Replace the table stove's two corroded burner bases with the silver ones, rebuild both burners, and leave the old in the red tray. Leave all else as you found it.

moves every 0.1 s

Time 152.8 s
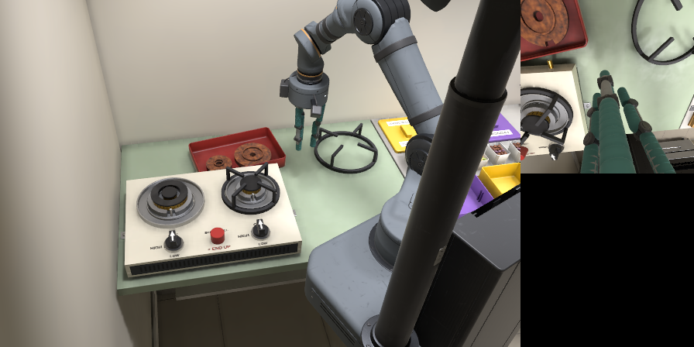C542 R531713521500600500562500578034e556604481

R546511521500498500500
R546511522501497499500
R546511522501497499500
R547511522500497500500
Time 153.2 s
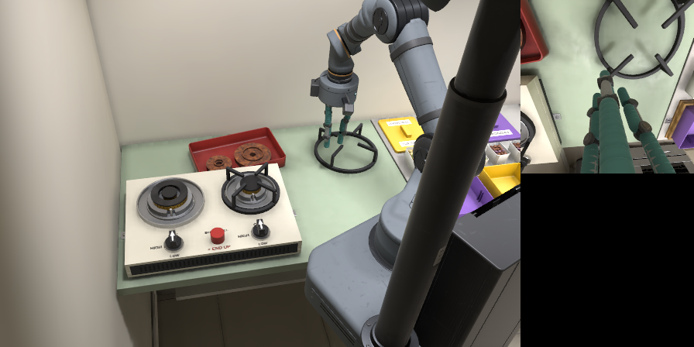C542 R551718531500600500559500581034e567607487

R547511522500497500500
R546511522e527515512
R543511520501499499500e525517511
R536509516501499499500
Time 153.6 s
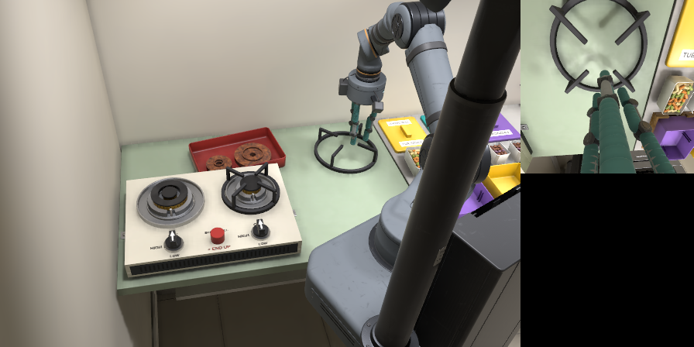C542 R571723540500600499556500583034e579614493

R524506511
R512503506
hold
hold
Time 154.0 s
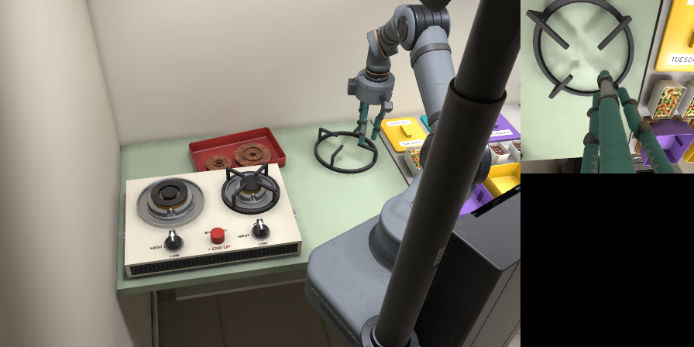C542 R576724543500600500556500583034e583616495

R500500500500500500500
hold
hold
R499508500
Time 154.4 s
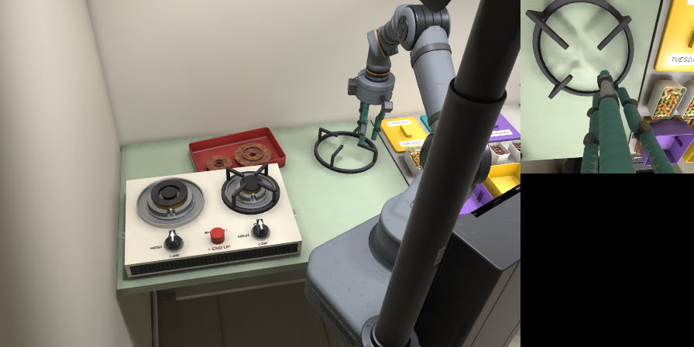C542 R576724543500600500556500583034e583616495

R499517500
R499519500
R499515501
R500509500
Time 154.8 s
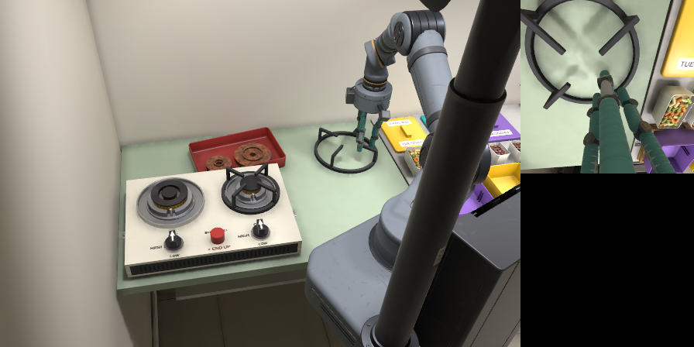C542 R575732543500600500556500583034e582620497

hold
hold
R500500500500499500466
hold
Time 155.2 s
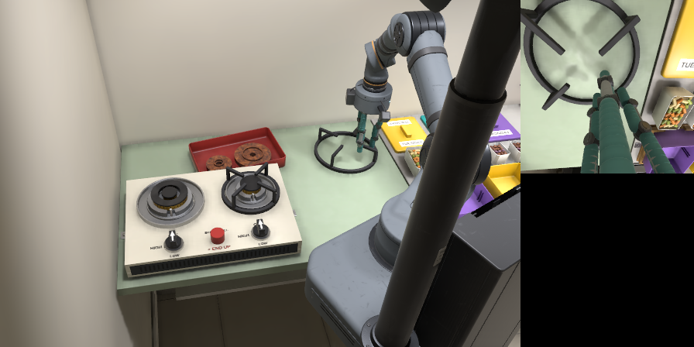C542 R575732543500600500555500583031e582621498

hold
hold
hold
hold
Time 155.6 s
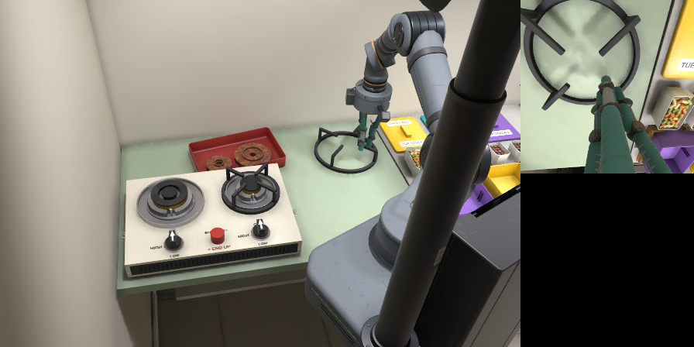C542 R575732543500600500556500583016e582621498

hold
hold
hold
hold
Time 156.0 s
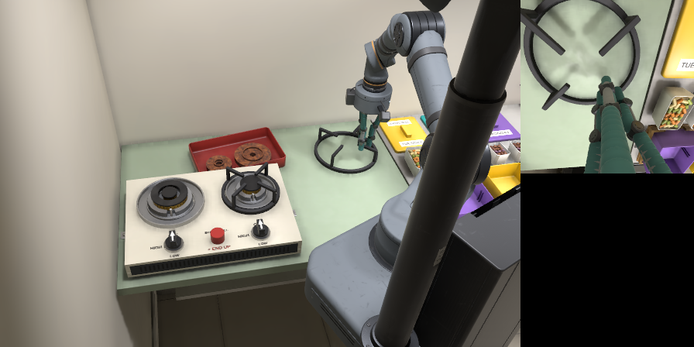C542 R575732543500600500556500583015e582621498

R497489498
R492479496
R479471490
R468467482
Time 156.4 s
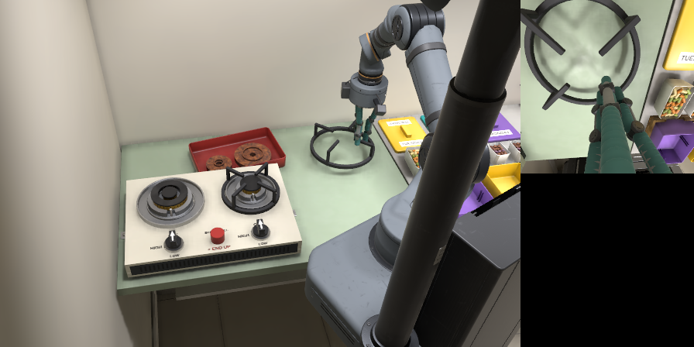C542 R569723539501600500555500583015e580615495

R461468478
R459471477
R458472477
R459472477
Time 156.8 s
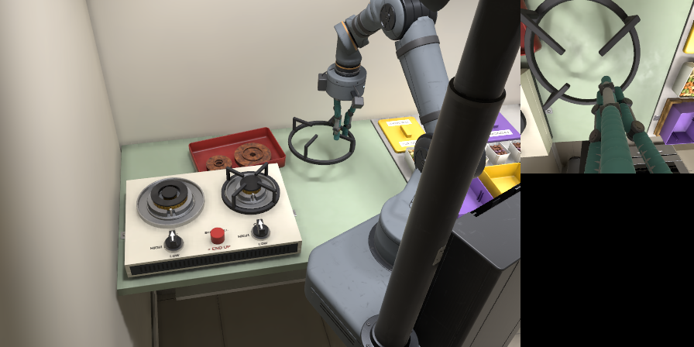C542 R551711529501600500555499583015e570604485

R459472477
R458473477
R457476477e484490481
R456481476
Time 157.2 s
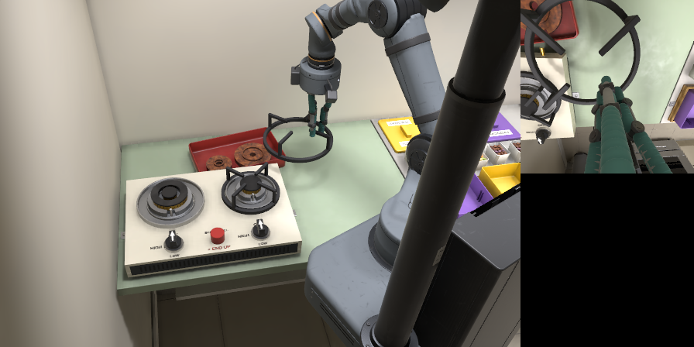C542 R535702520502600499556500583015e562598477

R455488475
R453495473
R452498473
R452498474501500502500
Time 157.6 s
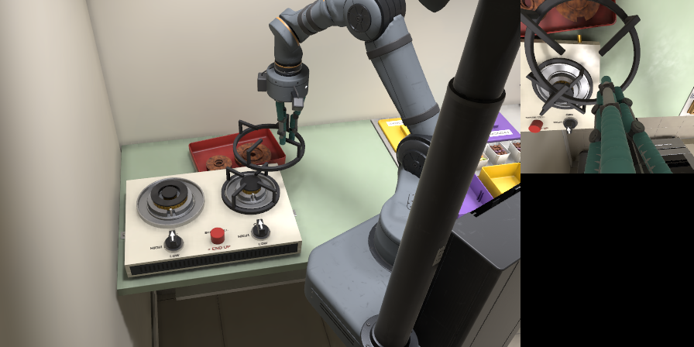C542 R512699506502600500556499583015e550597471

R453497474
R453497474
R453498474
R453499474
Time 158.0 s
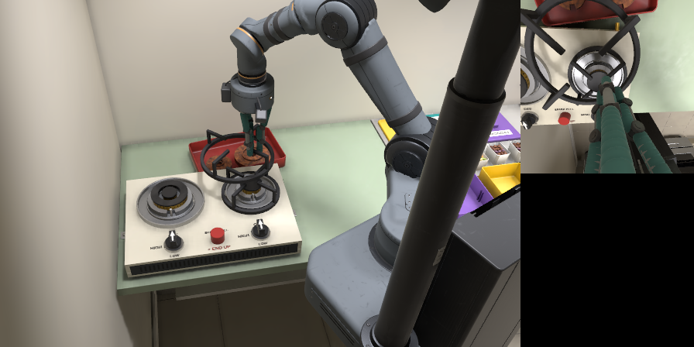C542 R492699494501600500556499583015e537598467

R453498473
R453497474
R454498474e470512490
R452498474
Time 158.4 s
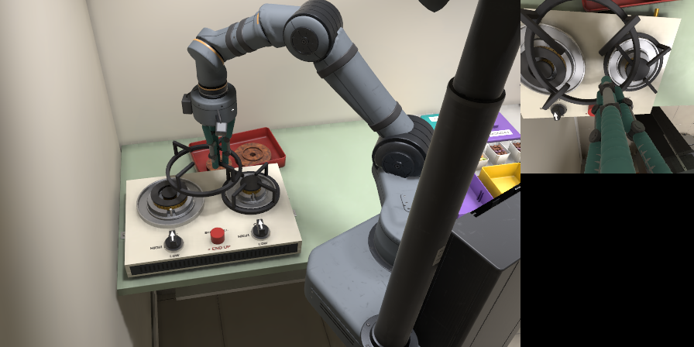C542 R471699482502600500556499583015e522602462

R454500474
R455503475
R466511481
R478518488
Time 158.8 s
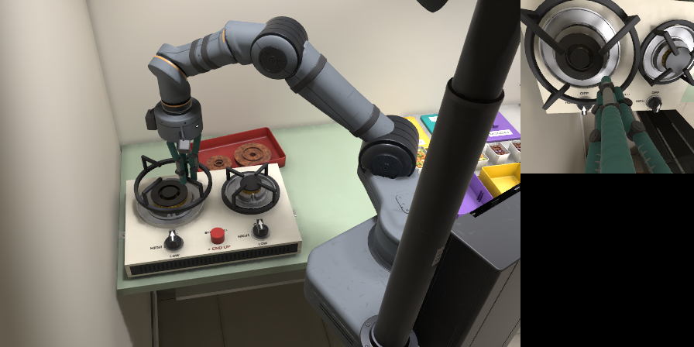C542 R454704472502600500556499583015e508608457

R490521495
R497520500500500502500
R500513500
hold
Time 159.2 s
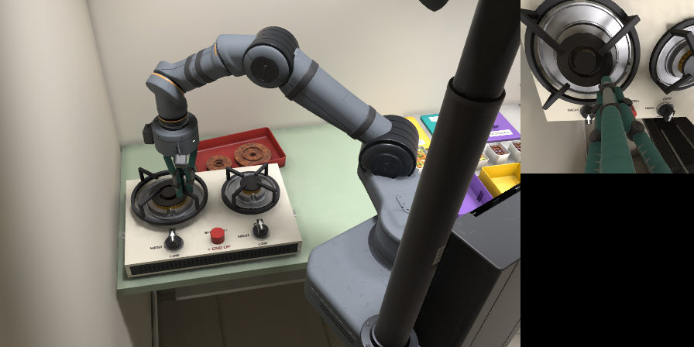C542 R452712471501600499556500583015e504613457

R501497500
hold
hold
hold
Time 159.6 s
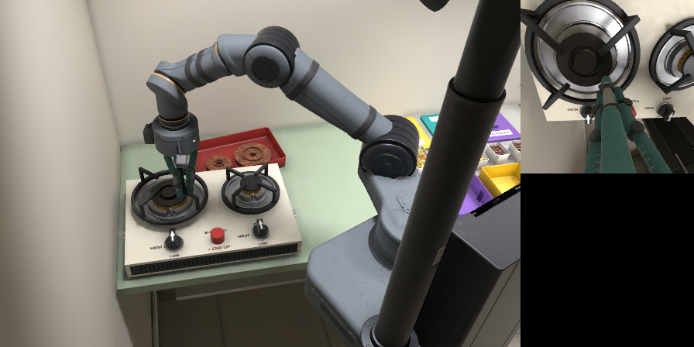C542 R452711471501600499556500583015e504613457

R500502501
R500505501501500502500
R500507500
R500508500
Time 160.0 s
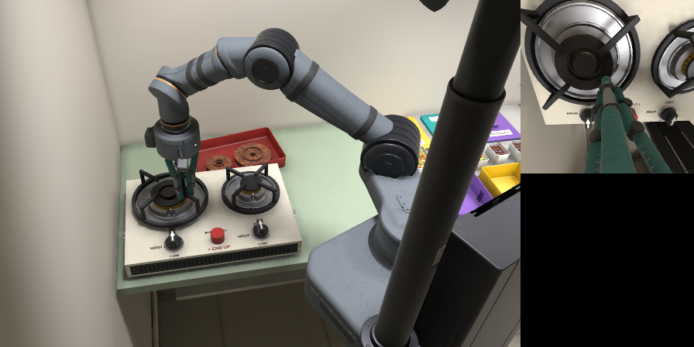C542 R452715471500600500556500583015e504614457

R500507500
R500505500
R500501500501500501500
hold
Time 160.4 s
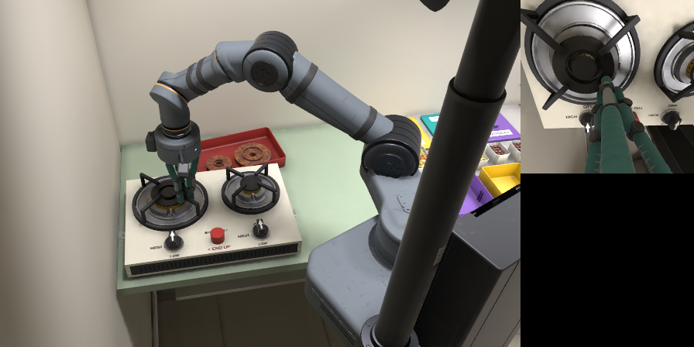C542 R452717471499600500556500583015e503616457

hold
R500500500500500499519
hold
hold
hold
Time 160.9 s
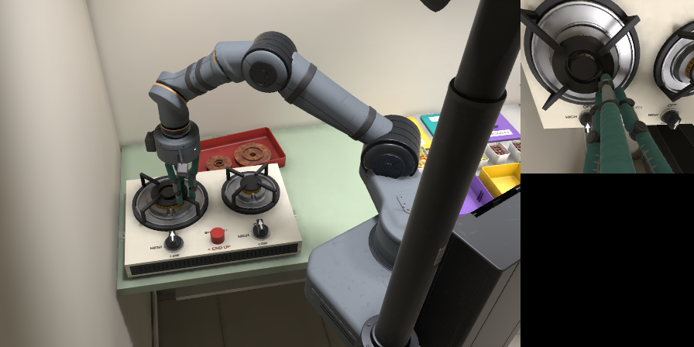C542 R452717472500600500556500583026e503616457

hold
hold
hold
hold
R500492499
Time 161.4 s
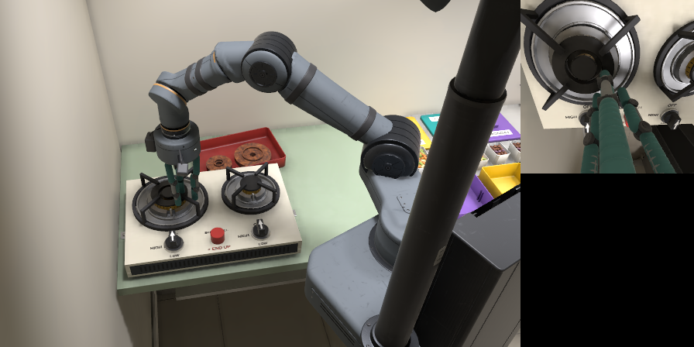C542 R452717471500600500556500583034e503616457

R500481498500500500540
R502470493500500500540
R503464486500500500540
R504462479500500500540
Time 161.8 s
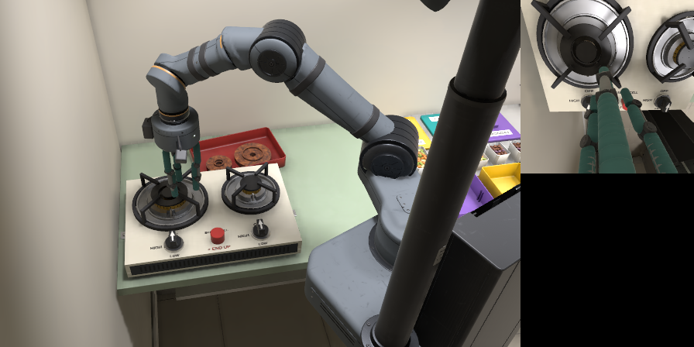C542 R453705468500600500556500583045e506609455

R504465476500500500540
R504473479500500499540
R503482486500500499540
R501492493500500499540
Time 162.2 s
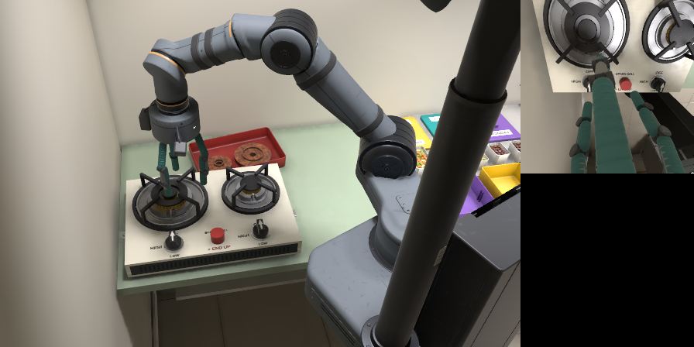C542 R455692459499600501556500583085e511601449

R500498498499500499540
R499500500499500500539
hold
hold
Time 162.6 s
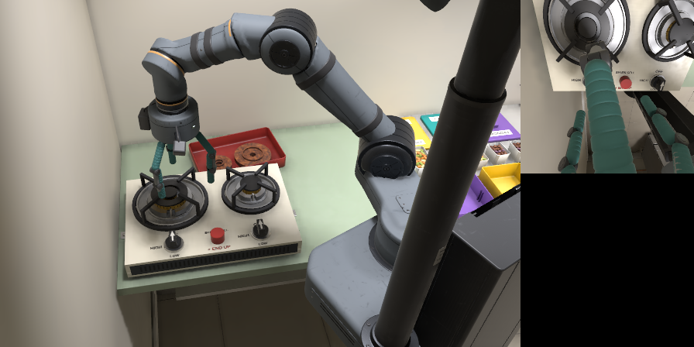C542 R455692459500600500556500583121e510601449

hold
hold
hold
hold
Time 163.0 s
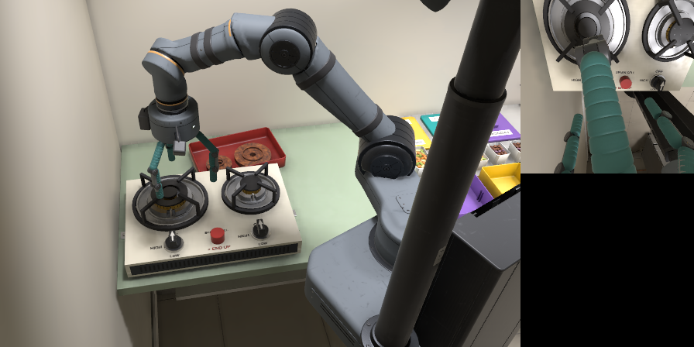C542 R455692459500600500556500583128e510601449

hold
hold
hold
hold
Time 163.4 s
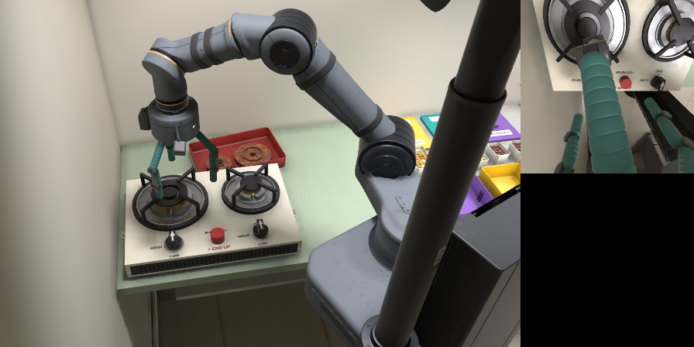C542 R455692459500600500556500583128e510601449

done
